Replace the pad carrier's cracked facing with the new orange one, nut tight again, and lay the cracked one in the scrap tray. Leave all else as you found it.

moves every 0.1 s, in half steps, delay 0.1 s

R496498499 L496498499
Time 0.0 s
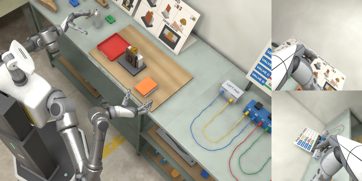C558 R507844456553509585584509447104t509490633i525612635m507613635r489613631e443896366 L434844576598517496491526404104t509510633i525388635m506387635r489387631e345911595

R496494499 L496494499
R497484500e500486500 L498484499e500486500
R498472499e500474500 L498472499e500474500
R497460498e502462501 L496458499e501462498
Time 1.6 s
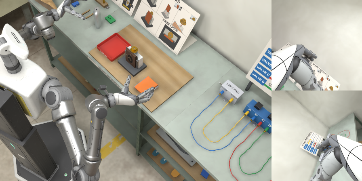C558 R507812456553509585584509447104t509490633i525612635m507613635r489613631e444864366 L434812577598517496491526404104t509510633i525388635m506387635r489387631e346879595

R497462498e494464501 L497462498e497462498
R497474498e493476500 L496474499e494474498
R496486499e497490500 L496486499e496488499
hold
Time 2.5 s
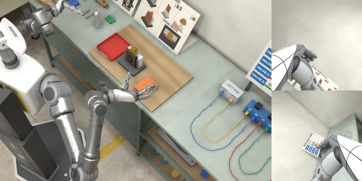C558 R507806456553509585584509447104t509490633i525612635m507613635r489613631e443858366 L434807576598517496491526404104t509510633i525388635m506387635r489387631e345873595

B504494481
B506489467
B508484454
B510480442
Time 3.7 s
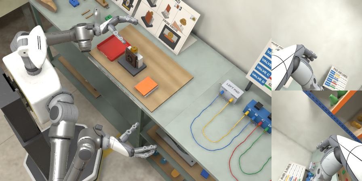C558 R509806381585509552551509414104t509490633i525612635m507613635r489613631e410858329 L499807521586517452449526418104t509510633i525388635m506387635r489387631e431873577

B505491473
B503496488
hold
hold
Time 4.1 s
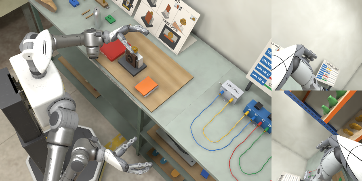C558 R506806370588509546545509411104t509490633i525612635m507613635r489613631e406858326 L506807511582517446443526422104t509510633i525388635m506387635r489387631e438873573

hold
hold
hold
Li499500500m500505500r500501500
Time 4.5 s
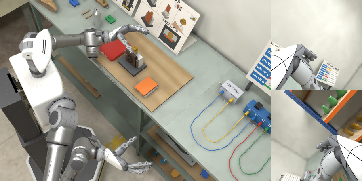C558 R506806371588509546545509411104t509490633i525612635m507613635r489613631e406858326 L506807512582517446443526422104t509510633i525388635m506387635r489387631e439873573

L496498504i496500500m499530495r499519501
Li494500500m499556473r499551488
Li493500500m500553455r500564456
Lm501529455r501543447
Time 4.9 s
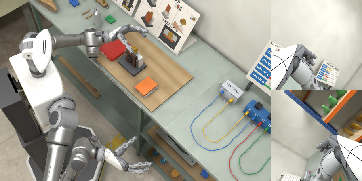C558 R506806371588509546545509411104t509490633i525612635m507613635r489613631e406858326 L506807512582517446443526422082t509510633i520388635m506436617r488429624e438873573

Lr502515462
hold
Lm500500497r501500493
Lr500499495
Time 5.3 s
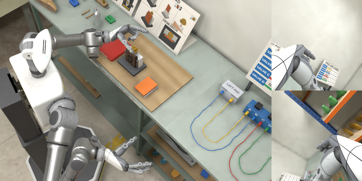C558 R506806371588509546545509411104t509490633i525612635m507613635r489613631e406858326 L506807512582517446443526422074t509510633i516388634m507453581r490458576e438873573

Lm500500499
hold
Ri498500500m499486499r500495501
Ri495500500m498458489r499471498
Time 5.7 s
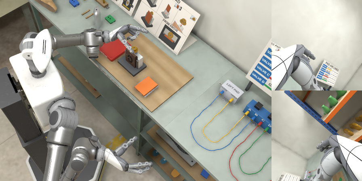C558 R506806371588509546545509411104t509490633i524612635m506608635r489612632e406858326 L506807512582517446443526422074t509510633i516388634m507453580r489457572e438873573

Ri493500500m500441463r499437474
Ri494500499m501455450r500441447
Rm502481461r504469450
Rr501494473
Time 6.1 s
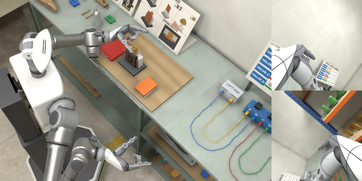C558 R506806371588509546545509411072t509490633i517608635m506547585r489543583e406858326 L506807512582517446443526422074t509510633i516388634m507453580r489457572e438873573

Rr501498492
Rr500500494
Rr500501496
hold
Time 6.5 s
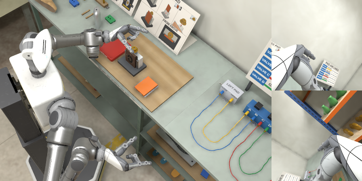C558 R506806371588509546545509411071t509490633i516608636m507547581r489543571e406858326 L506807512582517446443526422074t509510633i516388634m507453580r489457572e438873573

hold
L496496500502500498500
L498494498508500497500
L498490496517500493500e502494504
L499486494525502490500e499494506
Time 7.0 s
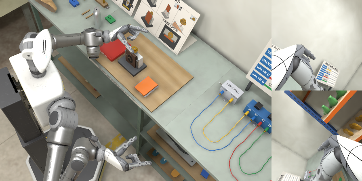C558 R506806371588509546545509411071t509490633i516608636m507547581r489543571e406858326 L506806512583518447444530423074t509510633i516388634m507453580r489457572e438873574

L499482492531502489500e501490506
L499478492537500485500e501484512
R496498502 L499476488546500482500e499482516
L499472486554498477500e498478518
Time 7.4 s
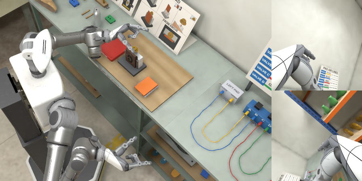C558 R506806371588509546545509411071t509490633i516608636m507547581r489543571e406858326 L507802509585524453449558437074t509510633i516388634m507453580r489457572e439869576

L497470486562496476500e501476516
L497470484569494472500e498476520
L498468482575492469500e496472522
L496468482581488465500e496468524
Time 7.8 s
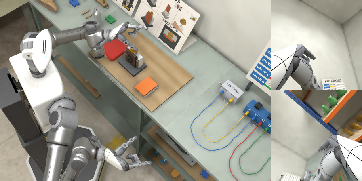C558 R506806371588509546545509411071t509490633i516608636m507547581r489543571e406858326 L507796506592526471466590473074t509510633i516388634m507453580r489457572e439863581

L494468481588486462500e494466526
L494470477594482458500e494464526
L494470477597478455500e494460526
L492472475601474451500e491458527
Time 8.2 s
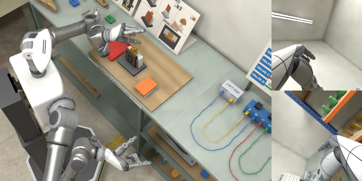C558 R506806371588509546545509411071t509490633i516608636m507547581r489543571e406858326 L507789503600507498494593536074t509510633i516388634m507453580r489457572e438854586

L488474473605472445500e489456527
L487478471610470442500e487456527
L487486469610468438500e485454529
L485490466613468432500e483450529
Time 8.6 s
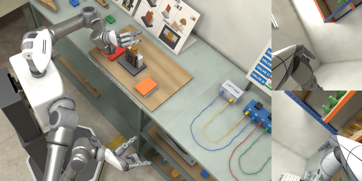C558 R506806371588509546545509411071t509490633i516608636m507547581r489543571e406858326 L505782497591460509507537592074t509510633i516388634m507453580r489457572e436844592

L483500464613468430500e484450525
L483512462613470426500e482448524
L485524465614472422500e482448520
L487538469614476420500e480448520
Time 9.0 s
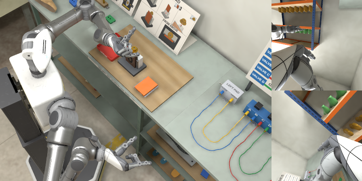C558 R506806371588509546545509411071t509490633i516608636m507547581r489543571e406858326 L500783487558422475482458589074t509510633i516388634m507453580r489457572e432834597

L488552475614482422500e478448522
L491566483612486422500
L496576496611492424500
L501586510609496428500e475444514
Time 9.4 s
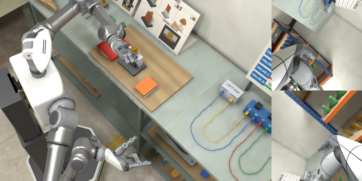C558 R506806371588509546545509411071t509490633i516608636m507547581r489543571e406858326 L498799481520443420438430534074t509510633i516388634m507453580r489457572e427824601

L506592527608502434500e472446516
L508596543606508437500e473452514
L511594559603512445500e475456510
L511590573601514453500e475454508
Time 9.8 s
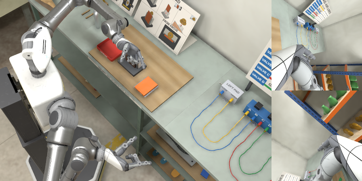C558 R506806371588509546545509411071t509490633i516608636m507547581r489543571e406858326 L499822489504511401410458492074t509510633i516388634m507453580r489457572e421814604

L512584587596516461500e475460508
L511574597591520466500e475460506
L507566603585520474500
L504554605580520481500
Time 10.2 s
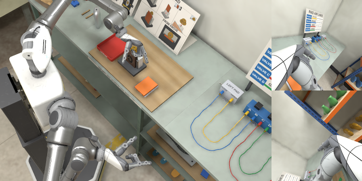C558 R506806371588509546545509411071t509490633i516608636m507547581r489543571e406858326 L502841510503569428401492488074t509510633i516388634m507453580r489457572e415807606

L500542604574518487500
L497532600565518490500
L495524594559516495500
L494518586550514499500
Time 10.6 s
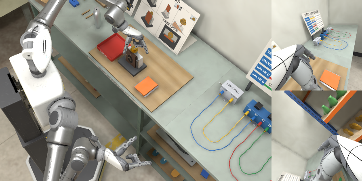C558 R506806371588509546545509411071t509490633i516608636m507547581r489543571e406858326 L503851534502595469400503500074t509510633i516388634m507453580r489457572e410801607

L493510576542512500500
L492506562536510501500
L492504547528508503500
L493502535520506502500
